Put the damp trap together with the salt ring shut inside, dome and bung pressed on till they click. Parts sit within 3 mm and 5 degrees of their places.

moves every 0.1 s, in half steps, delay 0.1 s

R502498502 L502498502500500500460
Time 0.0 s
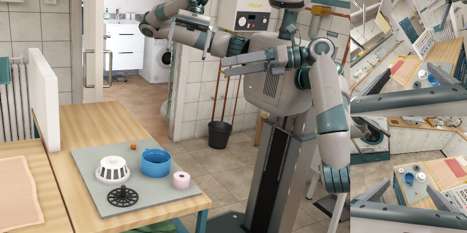C524 R514579578487573433401485504128e476569680 L539569502405529514526544586128e621621453

L498504500500500500460
L490512499502498498460
L476532494503494492460
L459552488505490488466
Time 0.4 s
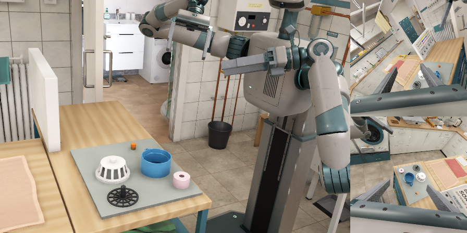C524 R514578578487573433401486504128e476569680 L538570502406530514526543586065e621621453

L439576481508484483500
L424596475512480477500
L416610473515476471500
L412618472515472469500
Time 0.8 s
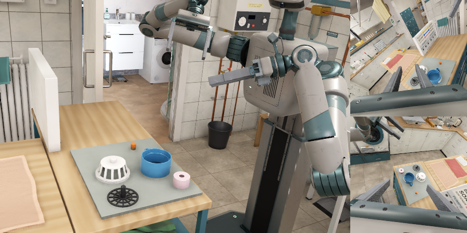C524 R514578578487573433401486504128e476569680 L528582499408538508523536590046e618626455

L412620472517470467500
L412622472517468465500
L414622470517468463500
L414620472517468463500e446504523
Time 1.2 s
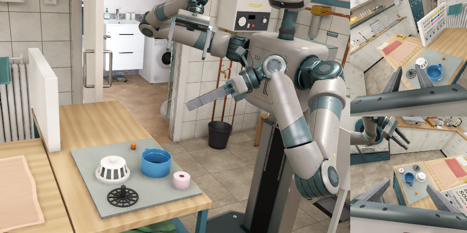C524 R514578578487573433401485504128e476569680 L514601494416554499514524596046e610632461

L416620473517468463500e446498523
L416618473517468463500e444494523
L416618471517468463500e442484521
L416618473517468463500e438484525
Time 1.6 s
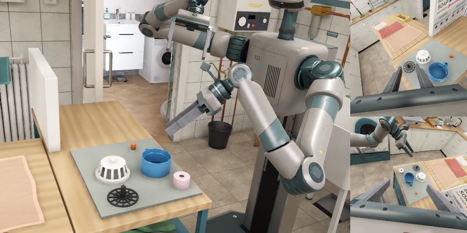C524 R514578578486573433401485504128e476569680 L498622489431572491499512599046e599632466

L414616470517468465500
L414616472517468467500
L416612473515470469500
L418606475515474471500
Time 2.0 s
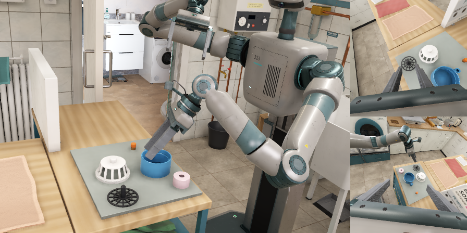C524 R514579578486573433401485504128e476569680 L486639485446583489486504599046e591630469

L426594477512478475500
L435578480510482481500
L451558486505486486500
L465540489
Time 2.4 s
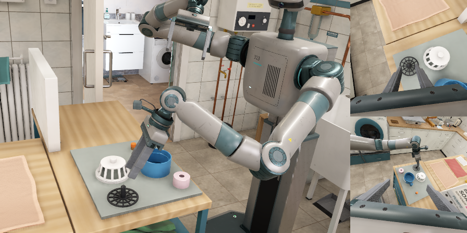C524 R514579578487573433401486504128e476569680 L474654482459591489475500597046e579629477

L478522494
L490510495502498500500
hold
hold
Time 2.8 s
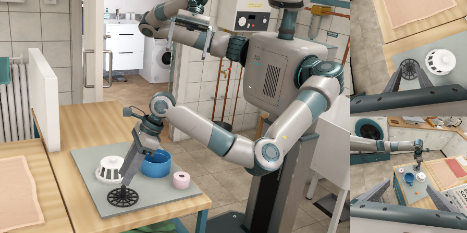C524 R514578578487573433401486504128e476569680 L471658480462592489472500596046e575628480

L502498500500500500500
hold
hold
hold
hold
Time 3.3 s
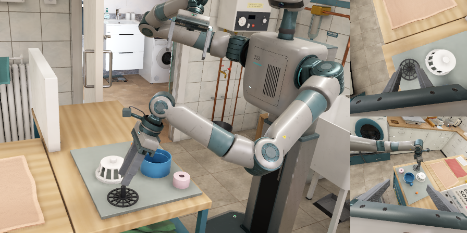C524 R514579578487573433401486504128e476569680 L471658480462592489472500596046e575628480

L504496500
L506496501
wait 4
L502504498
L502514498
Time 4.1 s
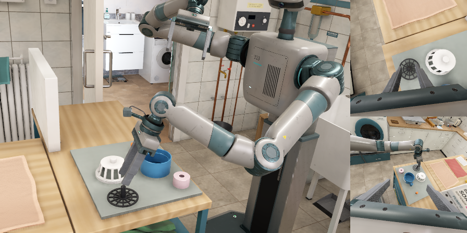C524 R514579578487573433401486504128e476569680 L471658480462592489472500596046e575628480

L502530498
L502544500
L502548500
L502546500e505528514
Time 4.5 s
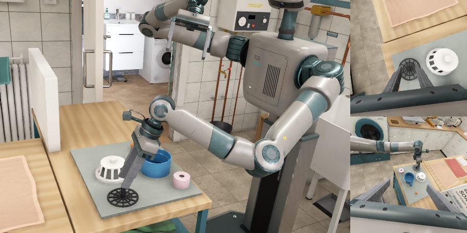C524 R514579578487573433401486504128e476569680 L471662480462592489472500596046e576630480

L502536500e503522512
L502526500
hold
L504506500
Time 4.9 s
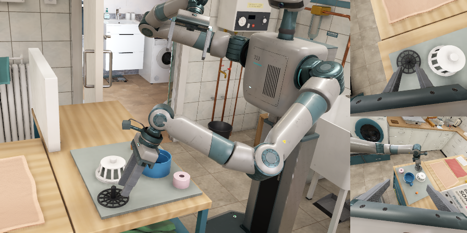C524 R514579578487573433401486504128e476569680 L471668480462592489472500596046e577633482

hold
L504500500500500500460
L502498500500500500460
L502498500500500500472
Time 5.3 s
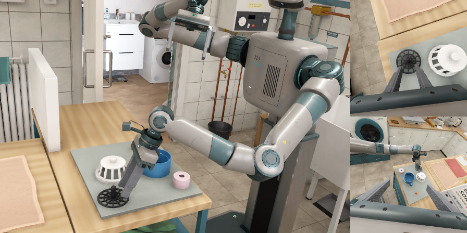C524 R514578578487573433401486504128e476569680 L471669480462592489472500596013e577634482

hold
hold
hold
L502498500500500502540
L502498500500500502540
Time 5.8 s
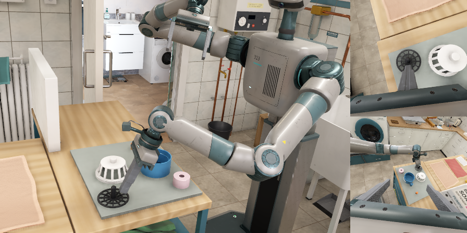C524 R514579578487573433401486504128e476569680 L471669480462592489472500596000e577634482

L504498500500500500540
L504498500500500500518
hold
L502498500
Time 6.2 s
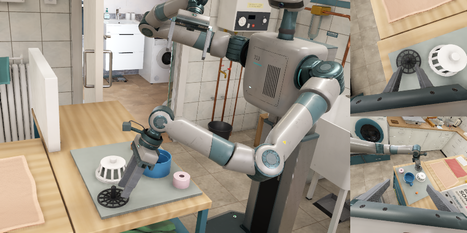C524 R514579578487573433401486504128e476569680 L471669480462592489472500596046e577634482

L498498498
L490498497
L478496494
L466498493
L463498491
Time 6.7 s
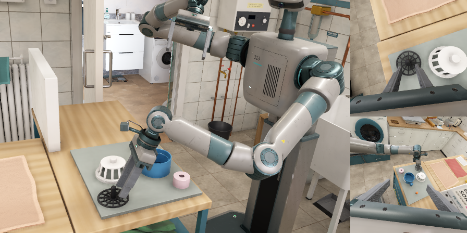C524 R514579578487573433401486504128e476569680 L468670480462592489472500596046e575632483

L468498493
L478496496
hold
L496496498
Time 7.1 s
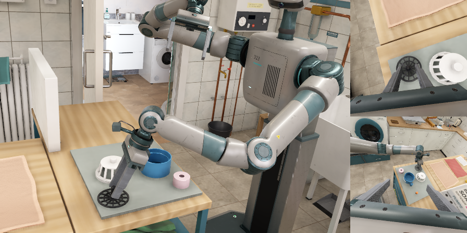C524 R514579578487573433401486504128e476569680 L463670479462592489472500596046e572630485

hold
L502498500500500500460
L502498500500500500460
L502498500500500500460
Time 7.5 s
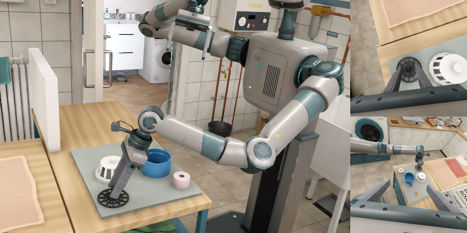C524 R514579578487573433401486504128e476569680 L463669479462592489472500596015e571629485

L504498500500500500485
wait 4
L502488500
L504474502
L509452511
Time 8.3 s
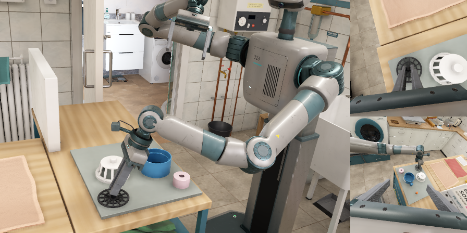C524 R514579578487573433401486504128e476569680 L463668479462592489472500596014e571629485

L520434524
L536422547500502500500
L552420569500504500500
L566428590e516488475
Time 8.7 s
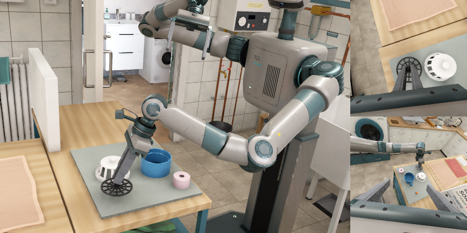C524 R514579578487573433401486504128e476569680 L466659483462592489473500596014e571627483

L575442603500504500500e521480468
L581456611502504500500e521470462
L582468616502506498500e517470467
L582480614e513466471
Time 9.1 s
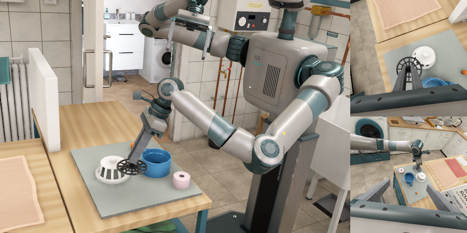C524 R514578578487573433401486504128e476569680 L478650501460591489475501597014e575624477

L579490609502506498500e506466476
L570498594e504466480
L559504578e501478488
L543504556e499484494
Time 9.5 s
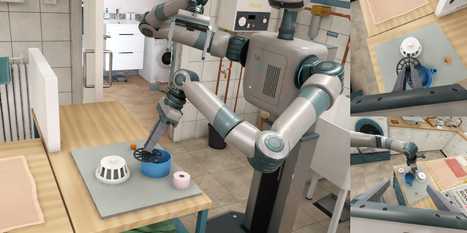C524 R514579578487573433401486504128e476569680 L488648515460591490477501597014e576620475

L531506539e496488498
L518504522e496490500
hold
hold
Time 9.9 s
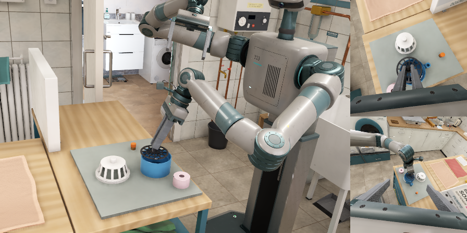C524 R514578578487573433401486504128e476569680 L492650522461592491477500597014e576618473

L504498500
hold
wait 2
L505500507
L511506513
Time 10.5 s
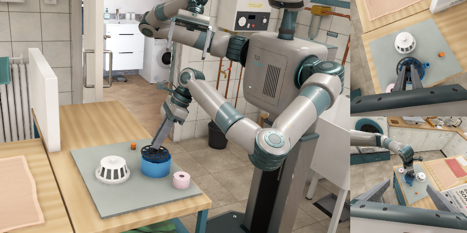C524 R514579578487573433401486504128e476569680 L492650522461592491477500597014e576617473

L513516517
L513524517500502498500
L509526513
L507526507
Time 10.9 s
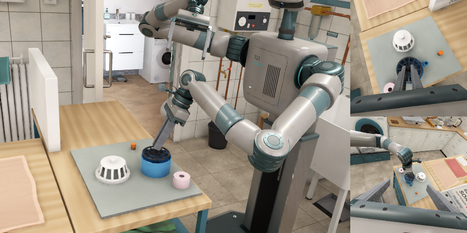C524 R514579578487573433401486504128e476569680 L494652524461592491478500597014e576619474

L504524502500500500500
L504522500
L502520500
L504516500
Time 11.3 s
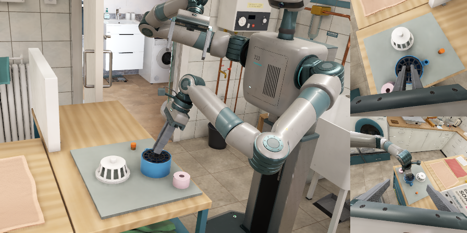C524 R514579578487573433401486504128e476569680 L494657525462592491478500598014e577622475

L502512500
hold
hold
hold
L504500498500500500540
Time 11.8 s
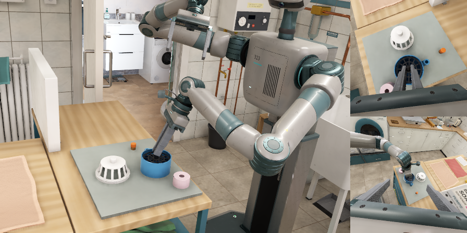C524 R514578578487573433401486504128e476569680 L494658525462592491478500598014e578623475

L504500498500500500540
L502498498500500500540
L502496500500500500528
hold
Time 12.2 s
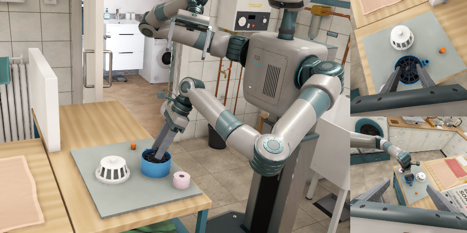C524 R514579578487573433401486504128e476569680 L494658525462592491478500598063e578623475

hold
L504492500
L504482500
L504468498
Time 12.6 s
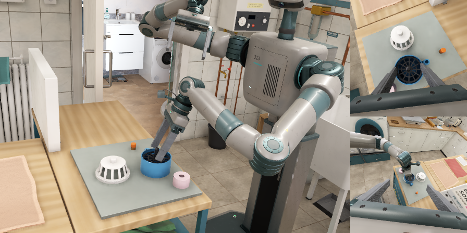C524 R514579578487573433401486504128e476569680 L494658525462592491478500598082e578623475

L504454498
L513448489e497466486
L530454477500498500500e515454467
L552470454500496498500e543458448
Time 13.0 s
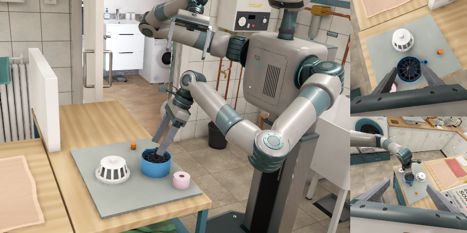C524 R514579578487573433401486504128e476569680 L495651524462592491478500597082e577618473

L576488434500492498500e570476438
L589512423502492496500e590496436
L593532422502492496500
L582548431502492496500
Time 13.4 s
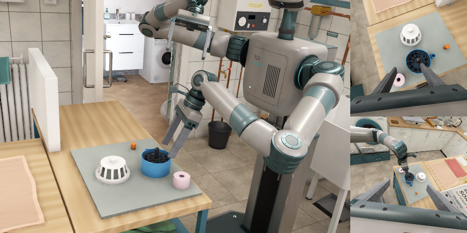C524 R514578578487573433401486504128e476569680 L506650515463592490474500597082e585615465

L567554444500494496500
L548550460500494496500
L532540475
L519526488
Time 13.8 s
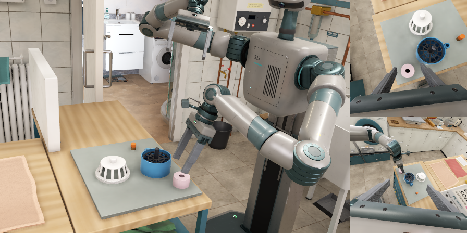C524 R514578578487573433401486504128e476569680 L516658506465593490471500596082e599618459

L511514493
hold
hold
hold
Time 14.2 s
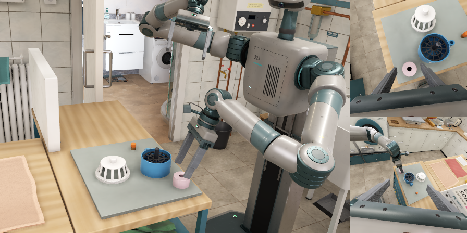C524 R514579578487573433401486504128e476569680 L517661505466593489470500596082e602620458

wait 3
L502510502
L502522504
L502540504
L502550502
L504546500
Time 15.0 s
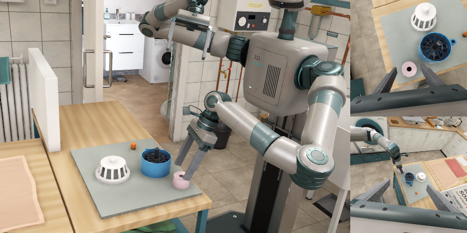C524 R514578578487573433401486504128e476569680 L517664505466593489470500596082e603621459

L504536500
hold
L502510500
hold
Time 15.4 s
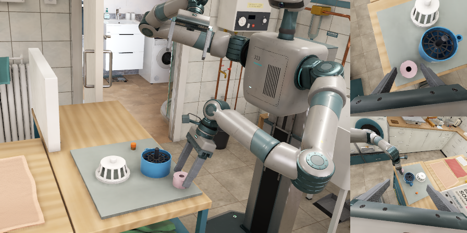C524 R514578578487573433401486504128e476569680 L517671505466593489470500596082e605625459

L502500500500500500463
hold
hold
hold
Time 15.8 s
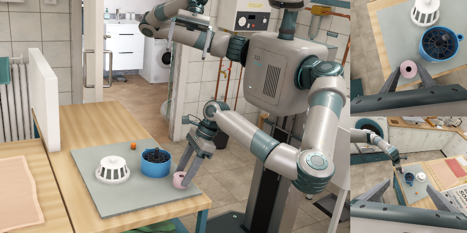C524 R514578578487573433401486504128e476569680 L517671505466593489470500596054e605625459

hold
hold
L502488500
L502476502500500500490
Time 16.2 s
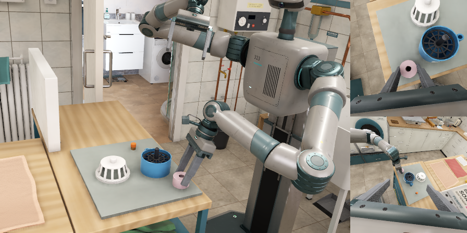C524 R514579578487573433401486504128e476569680 L517671505466593489470500596053e605625459

L498452504500502502500
L493432507
L480410518500504500500
L467398531500506500500
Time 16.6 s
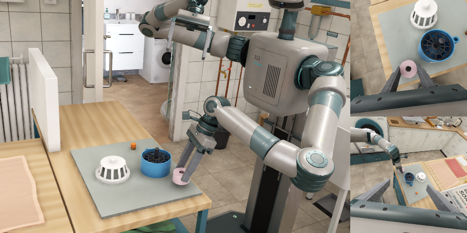C524 R514579578487573433401486504128e476569680 L517666505465593490471500596053e603623459

L450400548500508500500
L434412560500508500500
L424432568500506500500
L421450571500506500500e403450548
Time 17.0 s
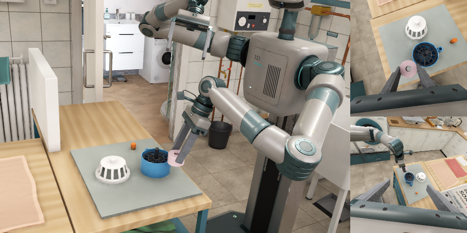C524 R514579578487573433401486504128e476569680 L510651511465593491474500597053e591615462

L430468564e420442539
L441478555500504502500
L458488541
L471494528
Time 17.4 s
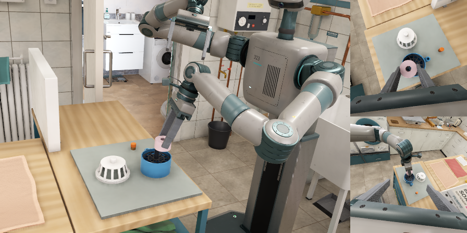C524 R514579578487573433401486504128e476569680 L497645522465593492477500597053e576606470

L485496515
hold
hold
hold
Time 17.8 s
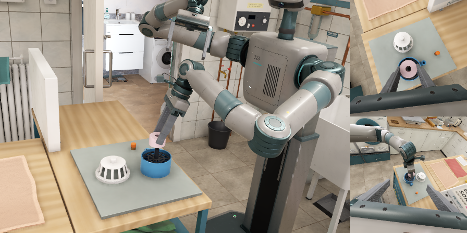C524 R514579578487573433401486504128e476569680 L494644525465593492477500597053e574606472

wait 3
L504506498
L506516499
L506528499
L506534499
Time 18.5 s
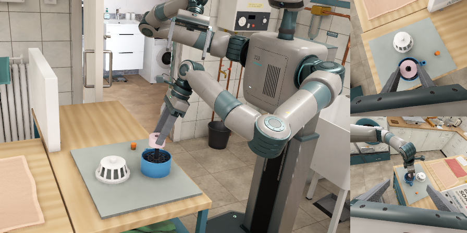C524 R514579578487573433401486504128e476569680 L494646525465593492477500597053e574607471

L504538498
L504540500
L504540500
L504540500
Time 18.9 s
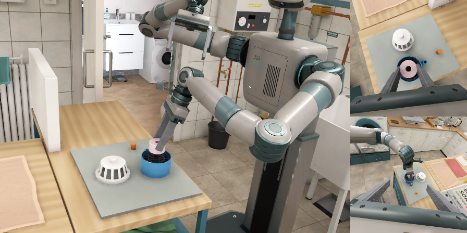C524 R514579578487573433401486504128e476569680 L494652525465593492477500597053e575611471

L502536500
L502530500
L502518500
hold
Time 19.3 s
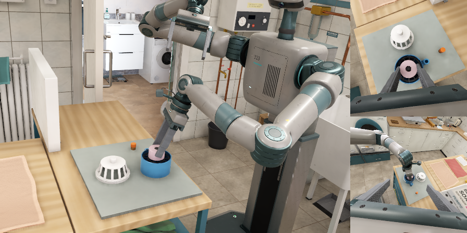C524 R514579578487573433401486504128e476569680 L494658525465593492478500597053e577614472

hold
hold
L502500500500500500521
hold
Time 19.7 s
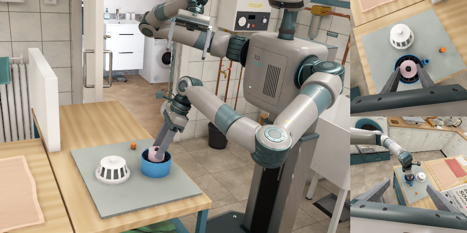C524 R514578578487573433401486504128e476569680 L494658525465593492477500597053e577614472

hold
hold
L504490498
L504480498
L500464498
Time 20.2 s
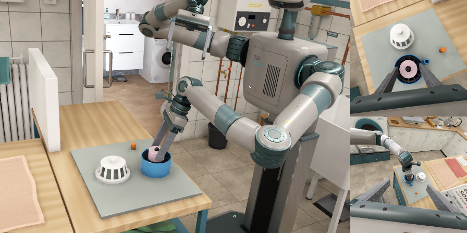C524 R514579578487573433401486504128e476569680 L494658525465593492478500597074e576614472

L494448497
L477444492500502502500
L453452484
L424470473
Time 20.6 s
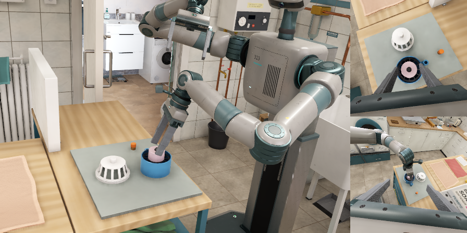C524 R514578578487573433401486504128e476569680 L493652524465593492478500597074e575611472

L395488463500502504500
L379504457500502504476
L371514455497502506500
L381516457
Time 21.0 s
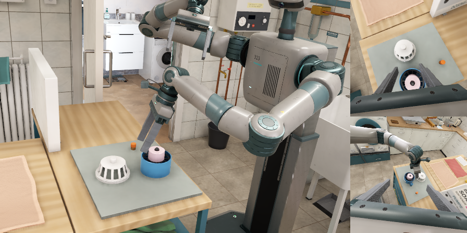C524 R514579578487573433401486504128e476569680 L479649520464593492479500598060e569607475

L397514463497500506500
L420510469
L444506477
L465502485
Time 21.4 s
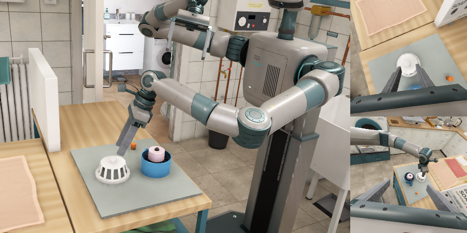C524 R514579578487573433401486504128e476569680 L460652513462592492479500598050e561605484

hold
hold
L500498500500502502500
hold
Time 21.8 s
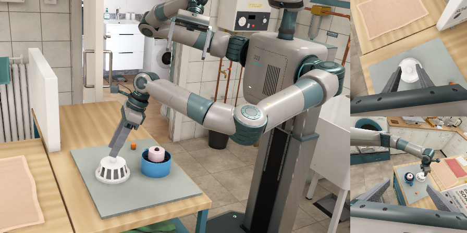C524 R514579578487573433401486504128e476569680 L457652512462592491479500598050e560604485

hold
hold
hold
L502506500
L502518502
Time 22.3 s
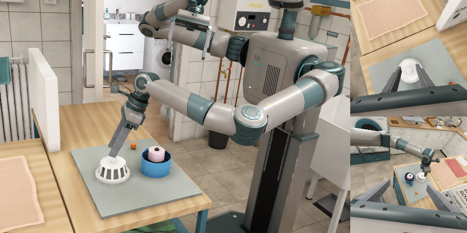C524 R514579578487573433401486504128e476569680 L457653512461592492480500598050e560604485

L502532502
L504542502
L504540500
L504532500
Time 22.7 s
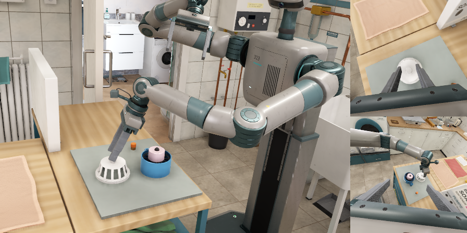C524 R514579578487573433401486504128e476569680 L456658512461592492480500598050e561607485

L502518498
hold
hold
L504498500500500500460
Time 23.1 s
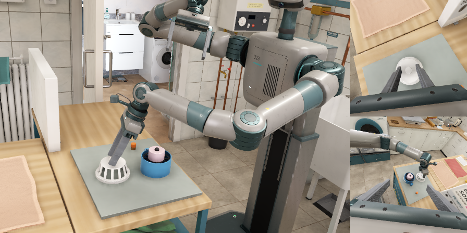C524 R514579578487573433401486504128e476569680 L456661512461592492480500598050e561609485

L504498500500500500460
L504498500500500500460
L504498500500500500477
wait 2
L502488500
L504476500
